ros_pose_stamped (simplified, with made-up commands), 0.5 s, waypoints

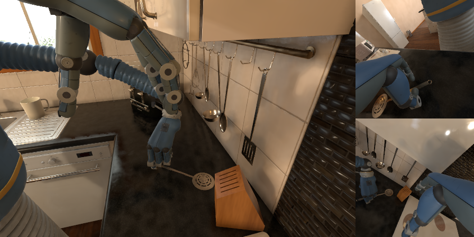R 650 -239 480, 0 0 -100, 100 0 0, 154, tips 26 -17 196, 37 167 199, 7 168 200, -22 168 194. L 742 71 25, 0 0 -100, 55 83 -1, 15, tips 29 -46 176, 31 -104 178, 11 -70 120, -18 -65 107. Camera 694 -569 611, 18 86 -48, 97 -22 -2
right_pose: {position: {x: 0.6500, y: -0.2394, z: 0.4800}, orientation: {x: -0.707, y: -0.707, z: 0.000, w: 0.000}}
right_gripper: {position: 0.1536}
right_thumb: {thumb_x: 0.0263, thumb_y: -0.0173, thumb_z: 0.1964}
right_index: {index_x: 0.0371, index_y: 0.1670, index_z: 0.1985}
right_middle: {middle_x: 0.0070, middle_y: 0.1678, middle_z: 0.1996}
right_ring: {ring_x: -0.0221, ring_y: 0.1684, ring_z: 0.1937}
left_pose: {position: {x: 0.7417, y: 0.0713, z: 0.0248}, orientation: {x: -0.287, y: -0.958, z: 0.002, w: 0.001}}
left_gripper: {position: 0.0151}
left_thumb: {thumb_x: 0.0293, thumb_y: -0.0460, thumb_z: 0.1762}
left_index: {index_x: 0.0313, index_y: -0.1043, index_z: 0.1781}
left_middle: {middle_x: 0.0108, middle_y: -0.0698, middle_z: 0.1196}
left_ring: {ring_x: -0.0184, ring_y: -0.0645, ring_z: 0.1067}

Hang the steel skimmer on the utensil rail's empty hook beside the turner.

right_pose: {position: {x: 0.6498, y: -0.2395, z: 0.4801}, orientation: {x: -0.707, y: -0.707, z: 0.000, w: 0.001}}
left_pose: {position: {x: 0.7415, y: 0.0717, z: -0.0029}, orientation: {x: -0.292, y: -0.956, z: -0.001, w: -0.001}}
left_gripper: {position: 0.0154}
left_thumb: {thumb_x: 0.0292, thumb_y: -0.0461, thumb_z: 0.1761}
left_index: {index_x: 0.0309, index_y: -0.1049, index_z: 0.1784}
left_middle: {middle_x: 0.0105, middle_y: -0.0699, middle_z: 0.1199}
left_ring: {ring_x: -0.0184, ring_y: -0.0645, ring_z: 0.1063}
